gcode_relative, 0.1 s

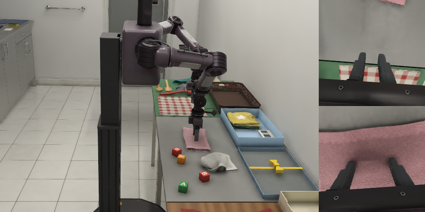R 350 23 824, -1 0 -100, -5 -100 0, 61. L 371 249 942, 0 0 -100, -100 0 0, 22. Base. Camera 14 -1778 1705, 7 93 -37, 100 -6 4

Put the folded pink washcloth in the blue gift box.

T1 G91 G1 X0.4 Y0.6 Z-1.6
